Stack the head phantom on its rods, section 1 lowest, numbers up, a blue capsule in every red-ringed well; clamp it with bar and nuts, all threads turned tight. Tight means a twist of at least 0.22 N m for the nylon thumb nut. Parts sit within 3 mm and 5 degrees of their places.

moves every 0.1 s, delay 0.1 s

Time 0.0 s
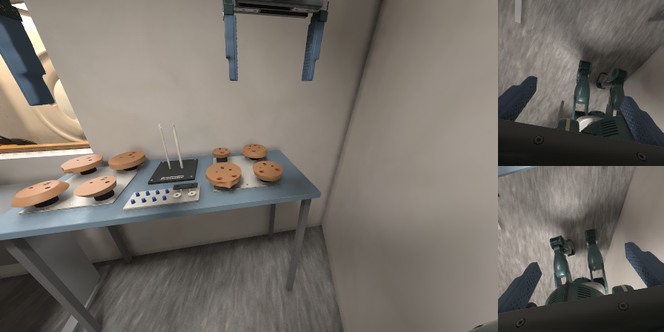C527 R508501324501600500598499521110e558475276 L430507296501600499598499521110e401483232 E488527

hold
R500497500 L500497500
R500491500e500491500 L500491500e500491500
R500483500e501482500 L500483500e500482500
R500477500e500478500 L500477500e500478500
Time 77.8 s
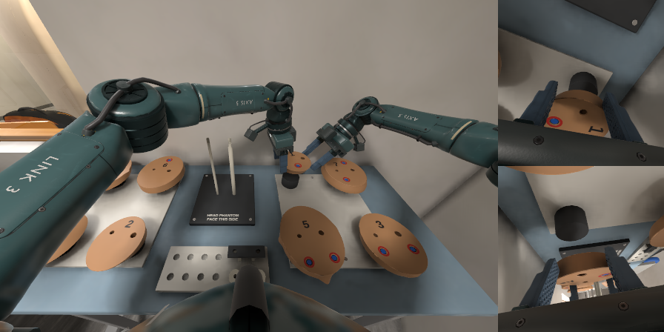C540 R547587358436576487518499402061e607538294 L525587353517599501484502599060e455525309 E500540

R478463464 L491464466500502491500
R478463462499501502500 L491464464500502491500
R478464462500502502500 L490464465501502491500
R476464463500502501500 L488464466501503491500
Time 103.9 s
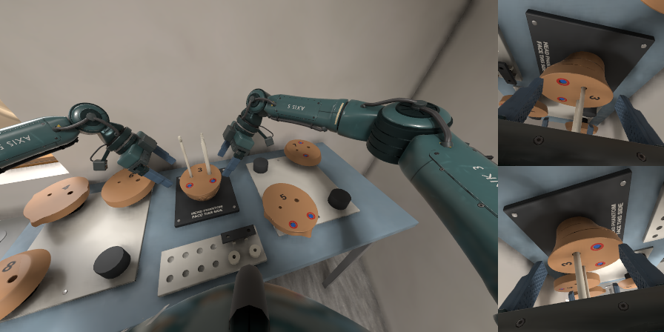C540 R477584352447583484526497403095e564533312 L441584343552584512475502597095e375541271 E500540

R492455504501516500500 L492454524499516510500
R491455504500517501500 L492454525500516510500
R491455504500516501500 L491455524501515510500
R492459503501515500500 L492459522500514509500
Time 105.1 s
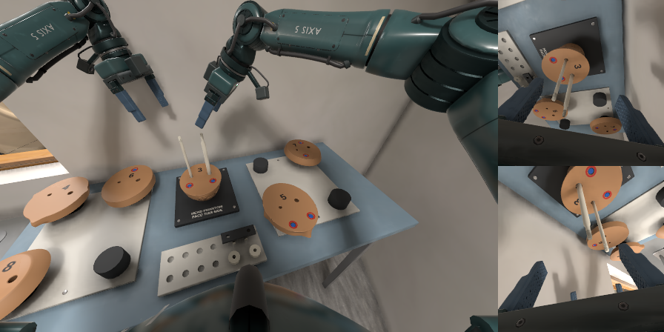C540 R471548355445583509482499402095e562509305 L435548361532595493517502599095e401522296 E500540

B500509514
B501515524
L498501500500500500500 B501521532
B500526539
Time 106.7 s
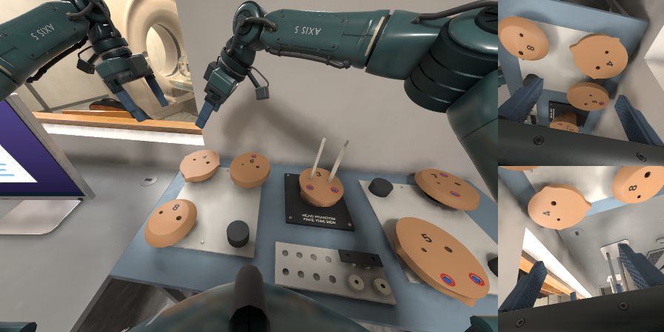C540 R471548355445583509482499402095e562509305 L435548361532595493517501599095e402521296 E500540

hold
hold
hold
hold
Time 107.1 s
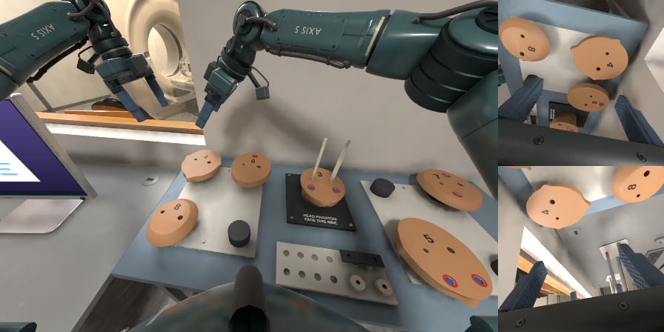C540 R471548355445583509482499402095e562509305 L435548361531595493517502599095e401521296 E500540

hold
hold
R500509504 L500509503
R500520508 L500520507
R501532513 L501533513
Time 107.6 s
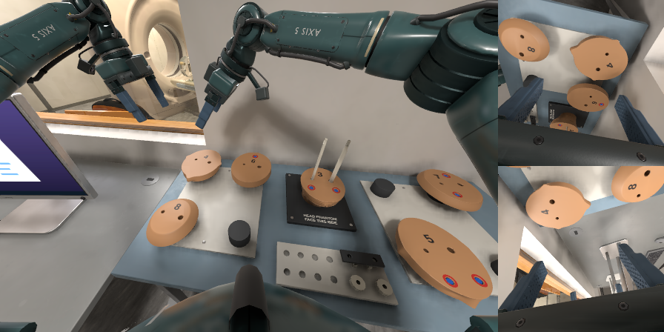C540 R471550355445583509482499402095e561510306 L435550362531595493517501599095e401522296 E500540

R501541517 L501541516
R501547519 L501547518
R501548520500499500500 L501548519
R501547517 L501547517
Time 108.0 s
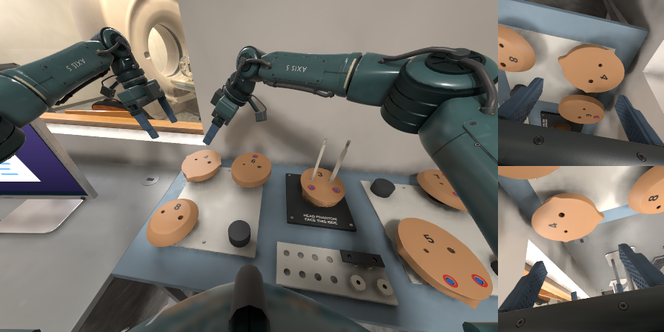C540 R471567362445583509483499402095e560520309 L435567368531595493517502599095e404530299 E500540

R501546515 L501545514
R501539511 L501539510
R501534507 L501534507
R501527504 L500527504501499500500
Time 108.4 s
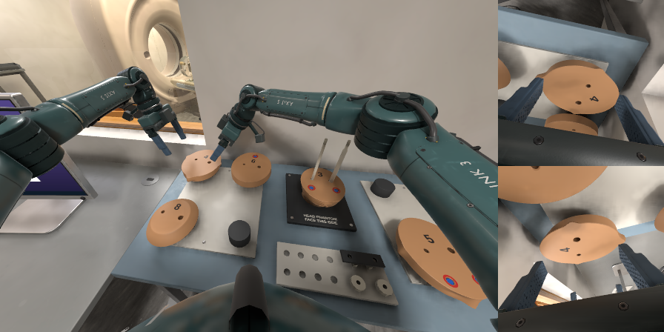C540 R471586368445583508484499401095e556533312 L436587374532595493517502599095e409538303 E500540

R500520501 L500520501
R500511500 L499511500
R500504500
hold
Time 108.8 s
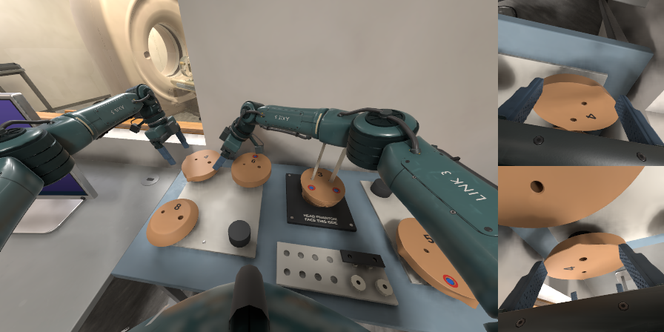C540 R471595369445583508484499401095e555538312 L436596375532595494516501599095e409543304 E500540

hold
hold
R499509499500501500500 L501509500500501500500
R497519498500502500500 L503519500500502500500
R496522498 L504523500499502500500
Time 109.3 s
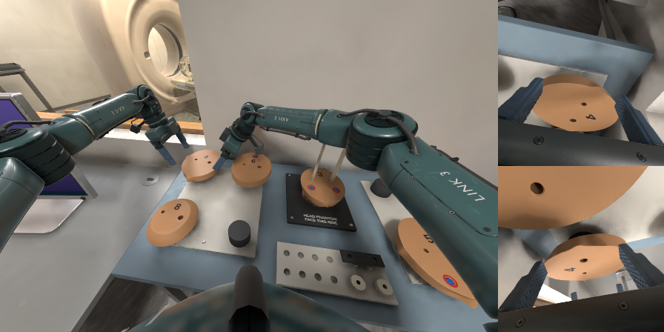C540 R471597369445583509483499401095e554539312 L436597375532595494516501599095e410543304 E500540

R496519498500502501500 L505519501500502500500
R494510499 L507511500
R493503499 L509504499500501499500
R492499500501500501500 L510500498
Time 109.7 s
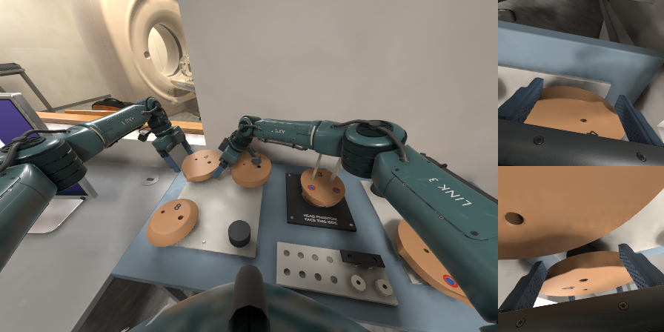C540 R468604369444582510480499402095e553543312 L439605375531595493519501598095e412547305 E500540

R491497499 L512498498499501498500
R490488498e495493500 L513489499
R491476498e497486500 L513477498
R494463494e505478500 L517463493500502497500
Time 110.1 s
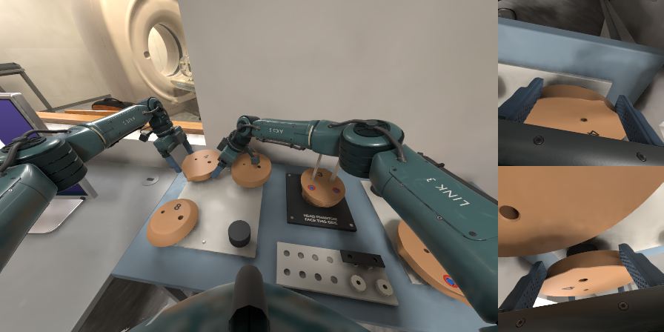C540 R469603369445583510480499402095e552542312 L439604375531595492519502598095e412547304 E500540

R500455489501498503500e515471499 L522456488500501496500
R510455482501497503500e530470496 L532457479500501495500
R519463473500497503500e540473493 L540464470500500495500
R524467469500497503500 L545469466499500495500e483488489
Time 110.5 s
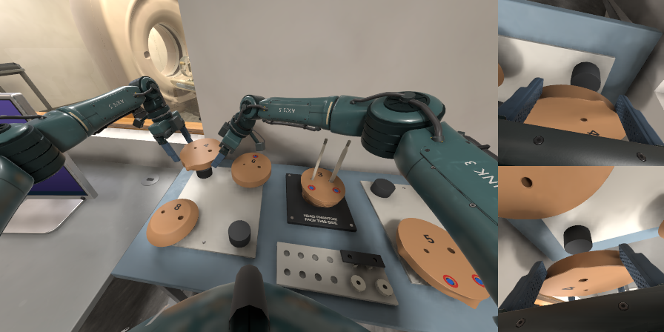C540 R473588365446583510481500402095e561530311 L444588371532595493517501598095e406540302 E500540

R526468468500497503500 L546470464499500494500
R527470467500497503500 L546471463499500494500
R527471467500497503500 L546471463499500494500
R527471468500497503500 L545470463499500494500
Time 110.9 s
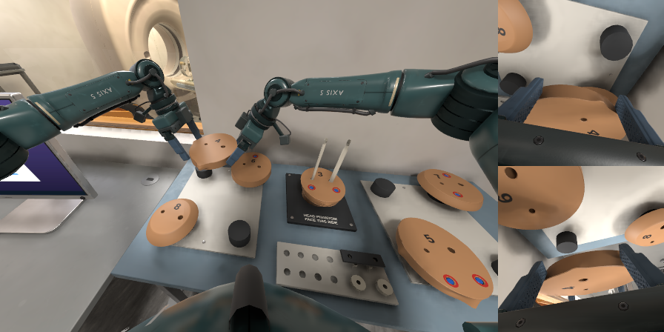C540 R491574350445583509484500401096e586517303 L461574355535593494514501599095e399534297 E500540

R527471468500497503500 L544471464500500494500
R528471468500497503500 L545471463500500493500
R529472468500497502500 L545472463499500494500
R532475470499497502500e534497471 L548475465499500494500
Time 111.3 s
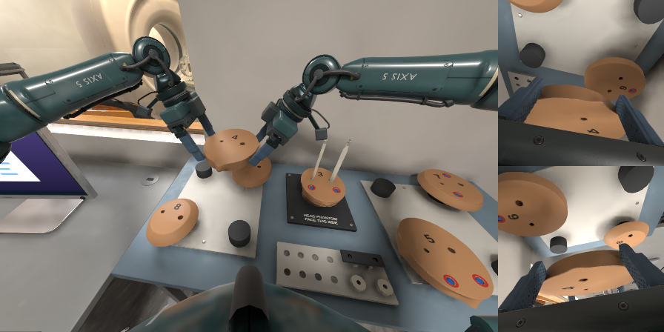C540 R506562337445583507487500401096e603513291 L476562341539592495511501599095e399529296 E500540

R536477472500496503500e534502469 L551478467499499493500
R539482476500496503500e533507468 L554482470500499493500
R541487479 L556486474500500493500
R544492482499498502500 L558491478499500492500
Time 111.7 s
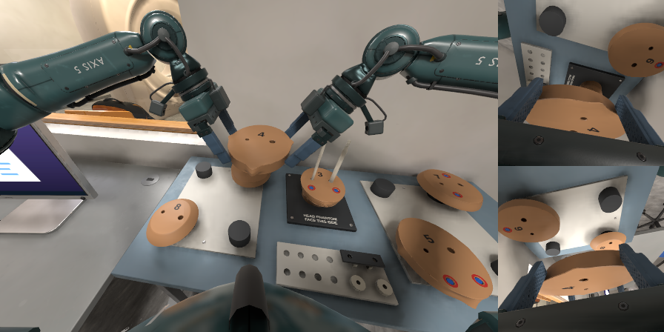C540 R523555327444583505491500400096e615515280 L493555330543590495508501600095e404525299 E500540

R546496486500497502500 L561495481499499492500e532493513
R547498488500497502500 L561498484500499492500
R547499489500497502500 L561498485500499492500
R544500489 L558499486500500492500
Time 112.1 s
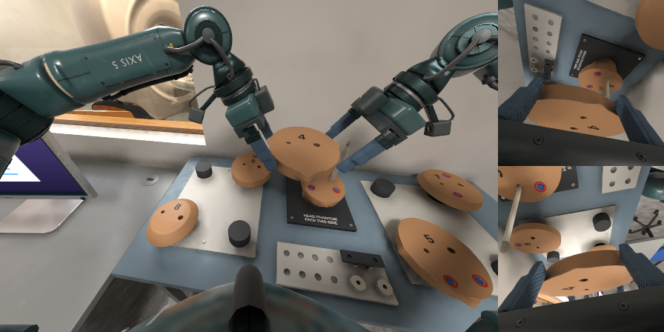C540 R548553321444583502495499400096e628525262 L518554322550586496504502600095e421521306 E500540

R541501490500498502500 L554499487500500493500
R531501492 L545499488500500493500
R519500495500498501500 L532498492500500494500
R506499497 L519498495
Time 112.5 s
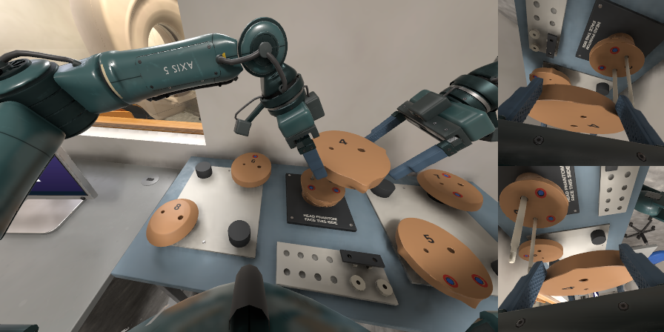C540 R566553318444583501498499400096e632531254 L536554318555583497502502600096e433521308 E500540

hold
hold
hold
R495499509500500502500 L508497507
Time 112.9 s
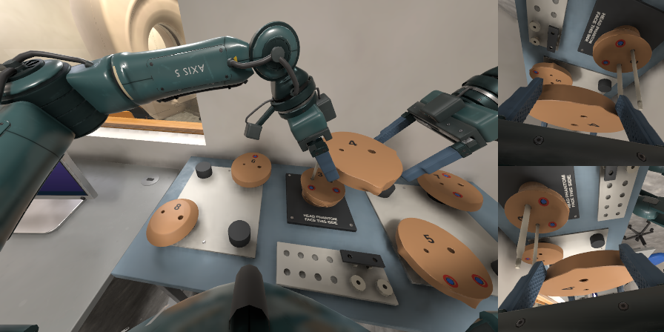C540 R569553317444583501498499400096e633531253 L539554317556583497502502600096e434521308 E500540

R496499519e495490513 L509497518
R498499531499501502500 L511497531500502498500
R499498540 L513497540
R500499542500501503500 L513497542500502498500
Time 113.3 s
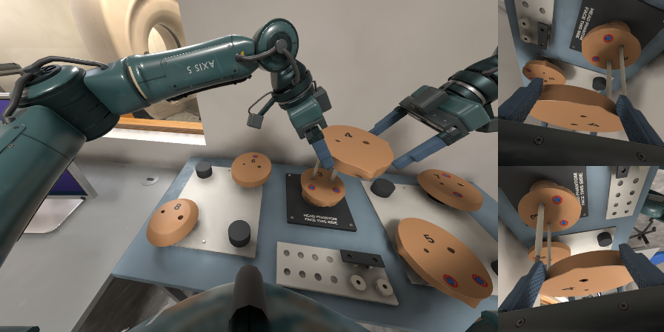C540 R570553328444583501497498400096e631528258 L540554328556583496504503600095e437523309 E500540

R499500537500501503500 L512500537
R497505526 L510504524501501498500
R495510514 L508509512
R494512505 L507512503
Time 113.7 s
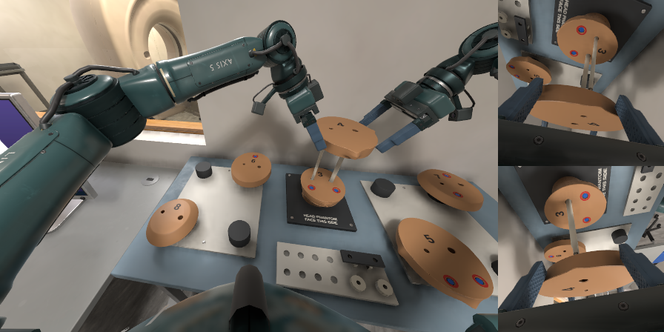C540 R572556342443582501496498400096e625525270 L542556342555583495505503600095e447526310 E500540

R494514501 L507515499
R494520500e502504498 L507521498
R493528500 L506528498
R493534500 L506534498
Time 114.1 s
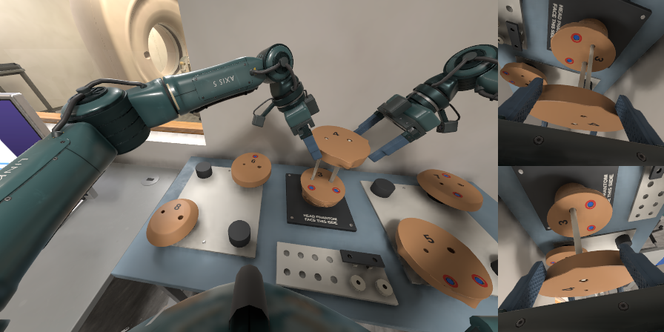C540 R572564342443582501495498400096e625527270 L542564343556583495505503600095e446530310 E500540

R493539500 L506539498
R494541499 L506541497
R494540499 L506539497
R494534500 L506533498
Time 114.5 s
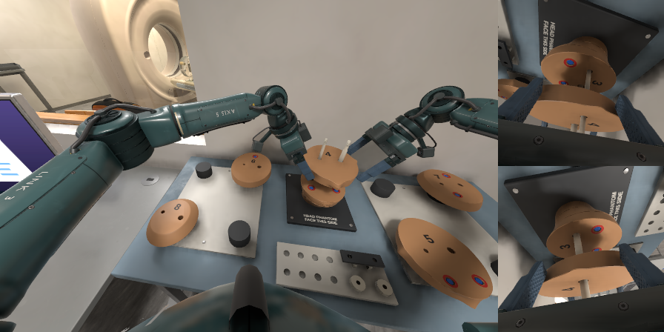C540 R572584342443582501496498400096e627534270 L542584342556583495505503600095e444541311 E500540

R493528500e499506503 L506527498
R493519500e499503502 L506519498
R493511499e499502502 L506512498
R494505500 L506505498
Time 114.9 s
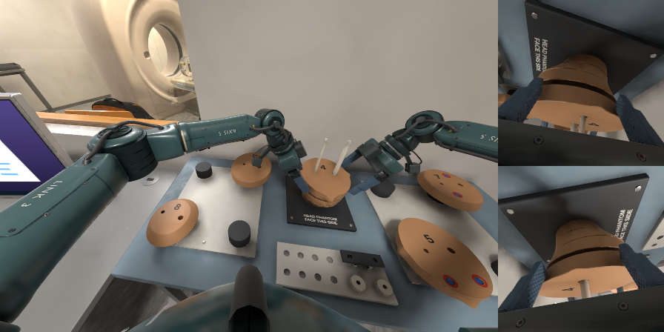C540 R572593342443582501496498400096e626535270 L542593342556583495505503600095e444545311 E500540

hold
hold
R501499500500500501506 L499499499500500499507e496495500
R507497500500500500500 L492497500500500500500e491494500
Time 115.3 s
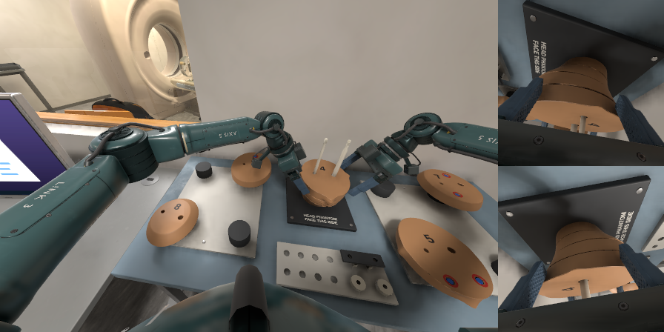C540 R572593342443582501496498400101e626535271 L542594342556583495505503600099e444545311 E500540

R511487500 L489487501500499501500
R509477499 L492477500
R507472494501500500500 L496473494
R506474486501499500493 L499474485500499501493
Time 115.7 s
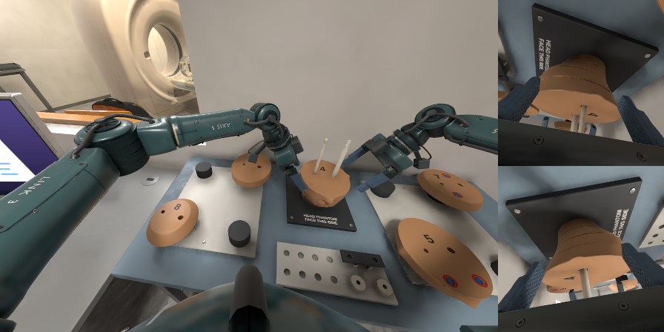C540 R576587342443582501496498400102e627534269 L539588342555583495504503600102e441542311 E500540

R507483473500498499500 L504483470500498501500
R509494461499498499500 L508494458500498500500
R510500456500497500500 L509501453500497500500
R511503455500495500500 L510503450500496501500
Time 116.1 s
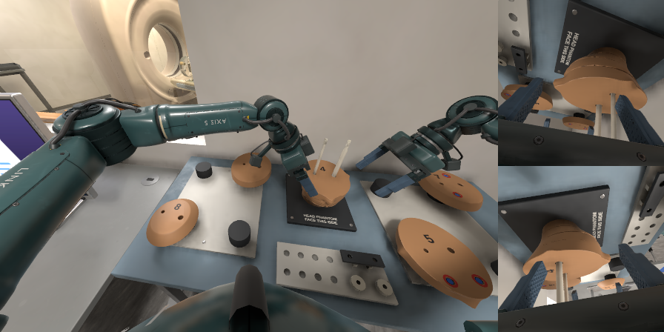C540 R579581329444583500498499400095e631535258 L541582328555584497501503600095e438536311 E500540

R512508457500494499500 L512507450500494501500
R512513462500493498500 L513513453500493501500
R512520469500491498500 L512520459500492501500
R512525475499490498500 L511525465500491501500
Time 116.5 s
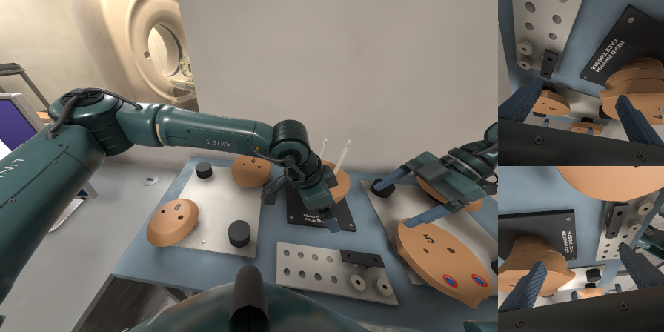C540 R585585311446584496508500400095e635541242 L547586307553584503492502600095e441530311 E500540

R508525485499493499500 L508524477499493500500
R504520493 L504519489e510505500
R501511498500499500500 L501511497500499500500
L500504500
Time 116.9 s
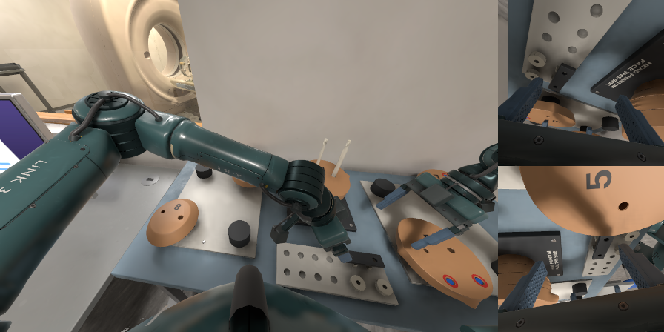C540 R588595305447584490516499401095e635543237 L550595298553585507484502599095e449531310 E500540

hold
R500500500
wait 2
B500498499
B501493496
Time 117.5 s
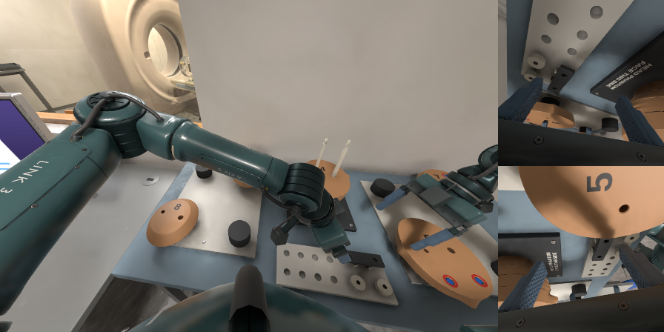C540 R588595305447584490516499401095e635543237 L549595298552585507484502599095e449531311 E500540

B501486491
B502479486
B502474483
B502470481
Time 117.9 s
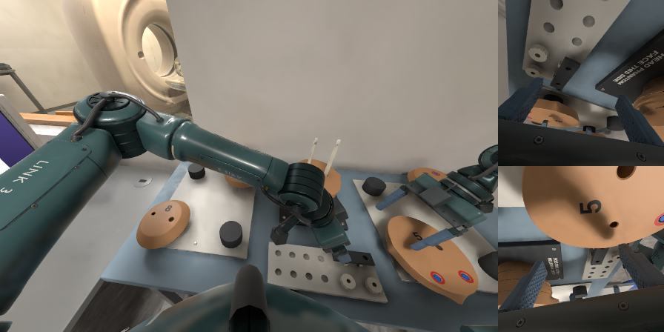C540 R588595305447584490516499401095e637543236 L549595298553585507484502599095e451531311 E500540

B502468479
B502468479
B502470480
B502473482
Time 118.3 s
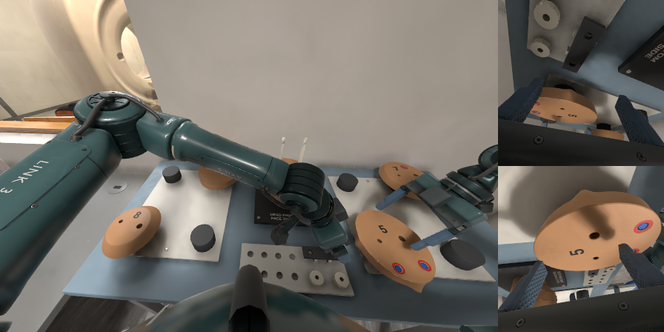C540 R588595305447584490516499401095e637543236 L549595298552585507484502599095e451531311 E500540

B502478485
B502484490
B501491494
hold
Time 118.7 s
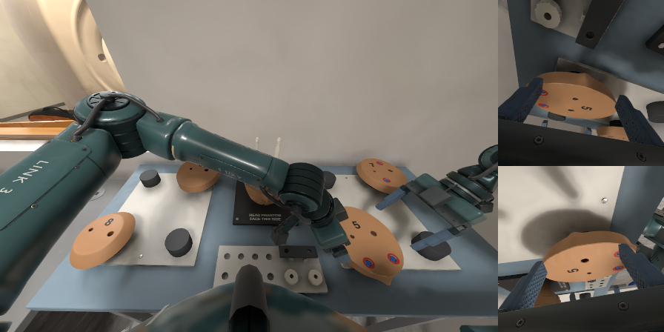C540 R588595305447584491516499401095e635543237 L549595298552585507484502599095e449531311 E500540

hold
hold
L500500500
hold
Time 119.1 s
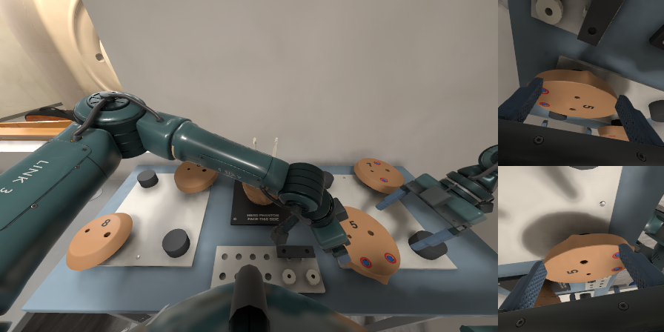C540 R588595305447584490516499401095e635543237 L549595298552585507484502599095e449531311 E500540

hold
R499508500 L501507500
R499516499 L503515500
R499520498 L504520499
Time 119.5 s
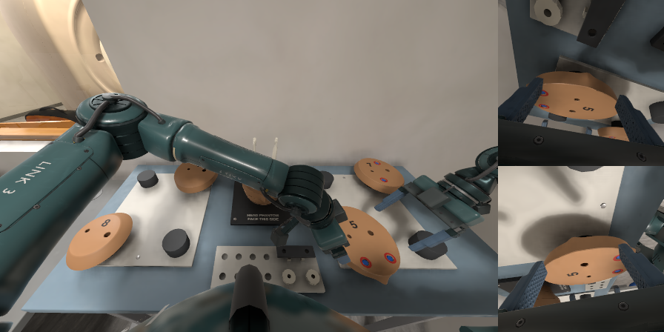C540 R588598305447584490516499401095e635543237 L550599298552585507484502599095e450533311 E500540

R498519499 L504520499
R496513499 L506513499
R494506498 L507506500500500499500
R492502498500500501500 L507501500
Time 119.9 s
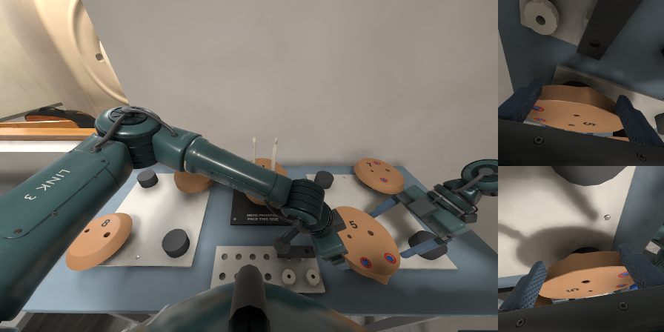C540 R586604304447584490516499401095e635543238 L553604298553585507484502599095e453537311 E500540

R492498499 L507497500500501499500
R493489498 L507489499
R493478499 L506477499
R489466500 L503463500
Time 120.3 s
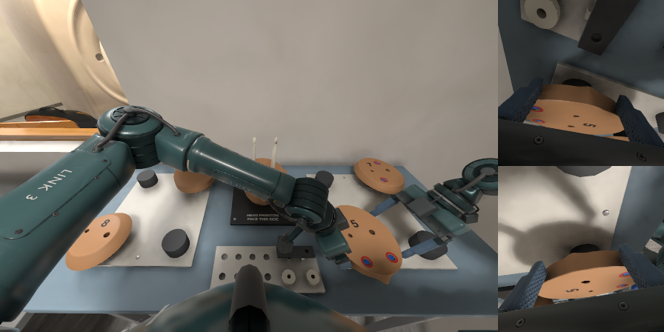C540 R585602304448585491515499401095e635543237 L553602298552585507483502599096e453537310 E500540

R484457501 L498455502500502497500e486476499
R475455502500501503500 L489454504500503496500e478476498
R466457503500502503500 L480455507501504496500
R459462505500502503500 L472460509500505497500
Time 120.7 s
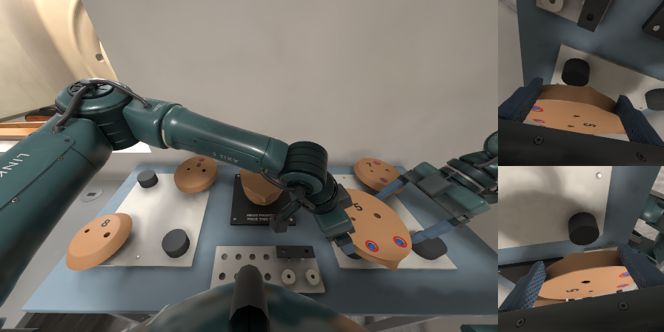C540 R578582305448585492513499401095e635541240 L545583300553585507485501599096e443525310 E500540

R454466506500502503500 L468463510500505497500
R453468506500502503500 L466467510500505496500
R453468506500503503500 L466467509500505496500
R451469507501503503500e492480530 L465468510500505497500
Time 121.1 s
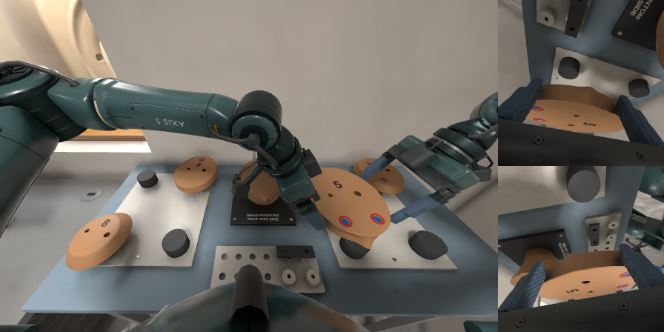C540 R563570308447585494509498400096e634538248 L530570304554584504490502600096e428522307 E500540

R450470508501502503500 L464470511500504497500
R449473510501502503500 L463473513500504497500
R448477512501503504500 L462477515500504497500
R449481513501502504500 L463481515500504497500
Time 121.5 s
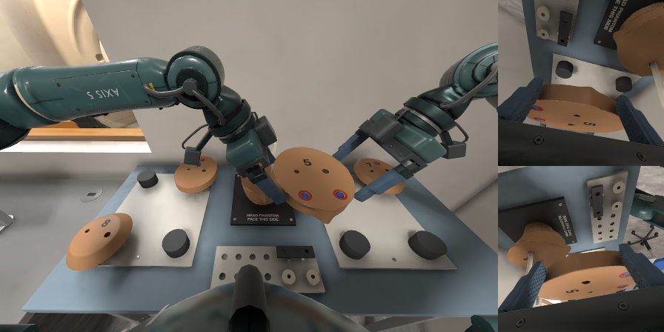C540 R544559312447585497504499400096e630529262 L511559310554584501495501600096e410522301 E500540

R452485513501502503500e478478532 L466486514500503497500
R461489510 L475490511500503497500
R471492508501501503500 L485493508
R483496504 L496496503
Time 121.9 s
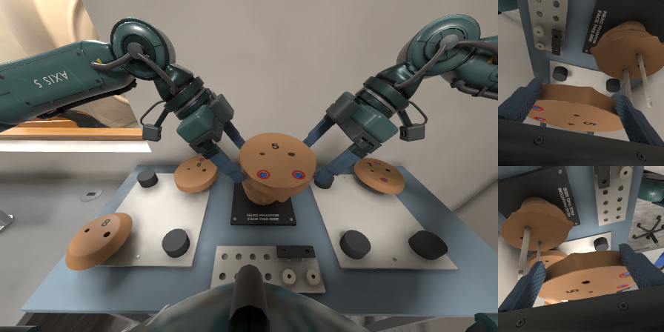C540 R528554317447585499500498400096e620520276 L495554317555583500499501600096e396526293 E500540

R490498501 L504498500500501498500
hold
hold
R493497510 L507498508
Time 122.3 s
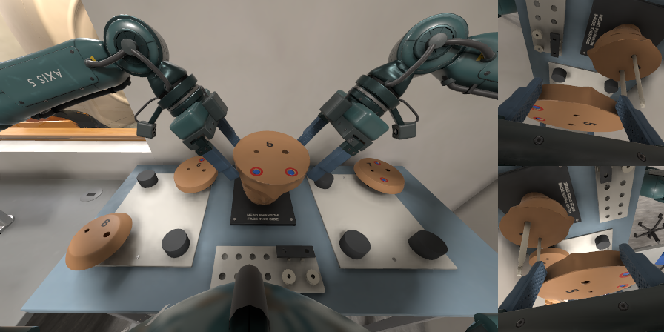C540 R527554317446584499500499400096e619519277 L494554318555584500499501600096e395526293 E500540

R493497522 L507498520
R493497536 L507498534e513501510
R493497545501499502500 L507498543500501497500e516503512
R493497547 L507498545500500497500e520503514
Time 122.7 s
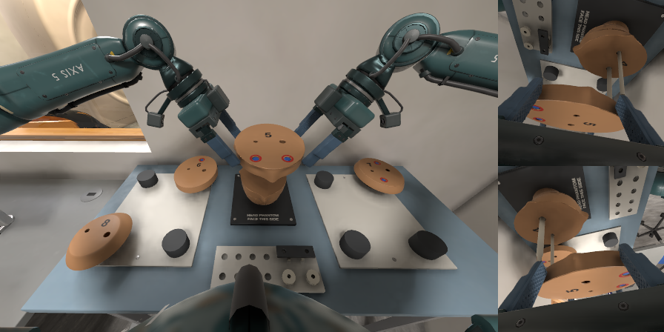C540 R527553329446584498501498400096e616519281 L494554329555584499499501600096e398527295 E500540

R493499542 L507499540500500497500e520503513
R493504528 L507504527
R493510515 L507510513
R493512506 L507513504
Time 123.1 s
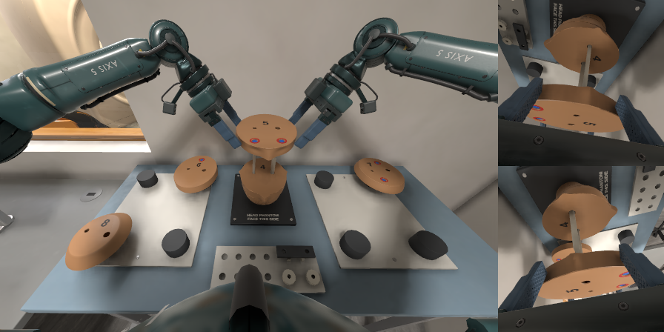C540 R526555344446584498501498400096e607519290 L494556344556583499499502600096e405528300 E500540

R494515501 L507515500
R494522499 L507522498
R493530499 L507530498
R493537499e502512502 L507537498
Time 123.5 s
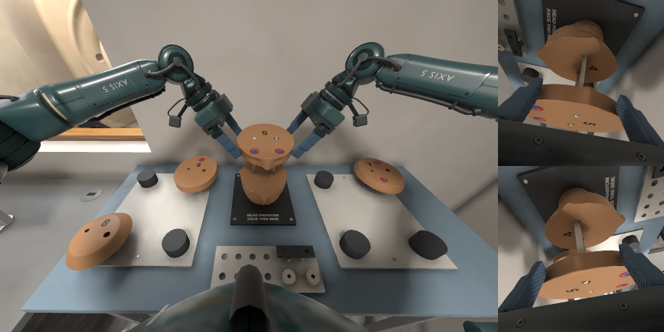C540 R526565345446584498501499400096e608523291 L494565345556583500499501600096e405532300 E500540

R493540499 L507540498
R493537499 L507537498
R493531500 L507531498
R493521499 L507521498
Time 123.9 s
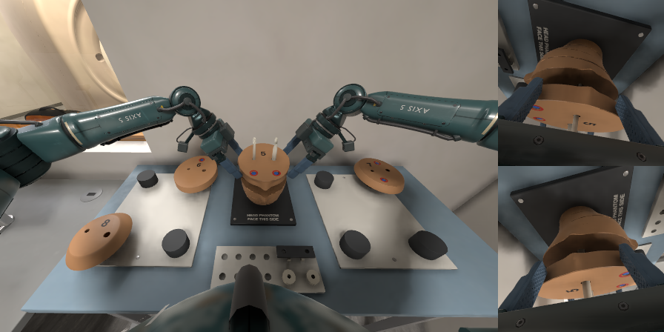C540 R526582345446584498501499400096e609529292 L494582345556583500499501600096e403541300 E500540

R493513499 L507513498
R493505499 L507505498
L507500498
hold
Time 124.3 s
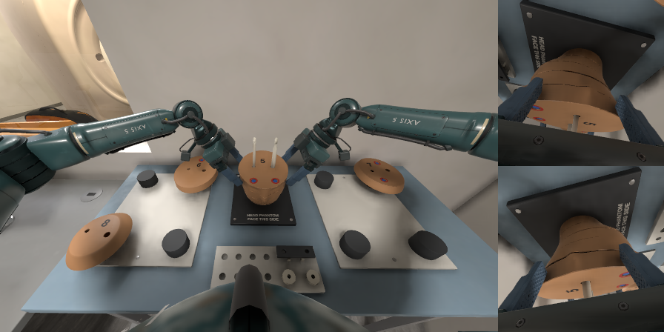C540 R526588345446584498501499400096e609533292 L494588345556583500499501600096e403544300 E500540

hold
R501498500500500501506 L500498499500500499506
R508497500500500499500 L493496500500500500500
R511489501 L490488501
R508477501 L491477501
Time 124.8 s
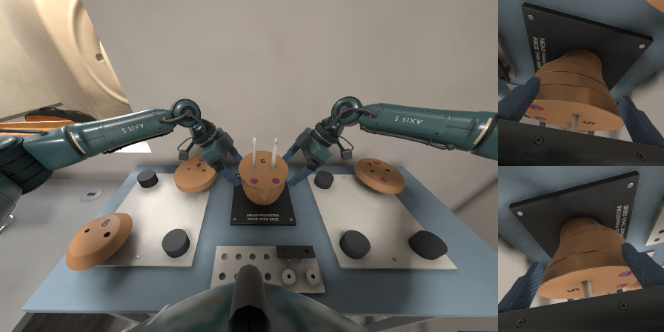C540 R529585345447585498501498400102e610532291 L491586345556583500499502600102e401543299 E500540

R500466499500502497500e502495497 L490465501500501500500e496482497
R491459498499503493488e489472503 L485460503500503501488
R481461497499505488500e476457509 L479461505500506502500
R473464497499507485500e466458513 L474465507500507503500
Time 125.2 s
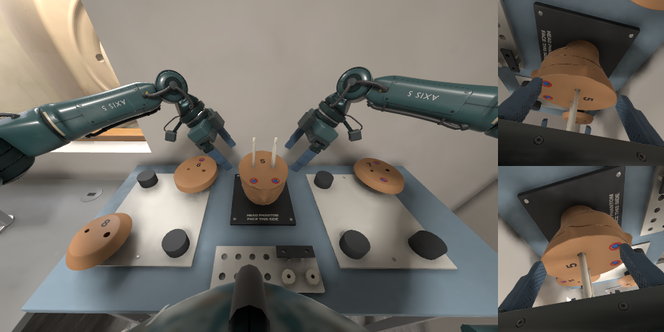C540 R527571345453588499497498400092e608526292 L486572346555584498502501600093e400537298 E500540

R470468495498507484500 L473469508500508503500
R470468495498507484500 L473470508501508503500
R471469495498507484500 L474470508501507502500
R473470495499507485500 L476472507500507502500
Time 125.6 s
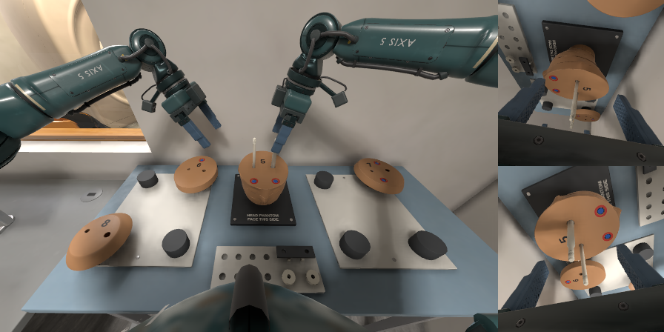C540 R513555342479598501485498401090e586506298 L473556350551586492515501599090e401530298 E500540

R480477496499505489500 L482479505500506502500
R487485498499503493500 L489486504500504502500
R494493499 L495493502
R498498500500501499500 L498498501
